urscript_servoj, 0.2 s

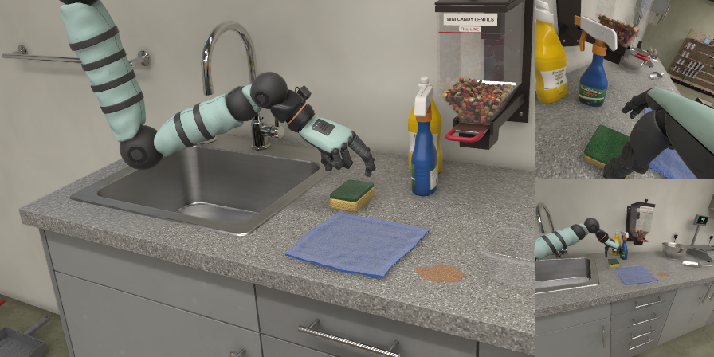R joints -29 5 113 24 -71 10, 475 222 995, 10 30 -95, 99 -4 10, 86, tips 15 -3 124, 25 97 125, 5 97 125, -11 40 66, -27 38 59. Torso joints 384. Base. Camera 1143 -1011 1551, -54 75 -38, 83 55 -10
servoj([-0.4989, 0.0952, 1.9684, 0.4255, -1.2463, 0.1668])
rq_move(27)
set_thumb([0.015, -0.003, 0.124])
set_index([0.025, 0.097, 0.125])
set_middle([0.005, 0.097, 0.125])
set_ring([-0.011, 0.040, 0.066])
set_little([-0.027, 0.038, 0.059])
set_torso([0.384])
set_base([0.000, 0.000, 0.0000])

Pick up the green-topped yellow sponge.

servoj([-0.5139, 0.1116, 1.9861, 0.5053, -1.2734, 0.0962])
rq_move(29)
set_torso([0.361])
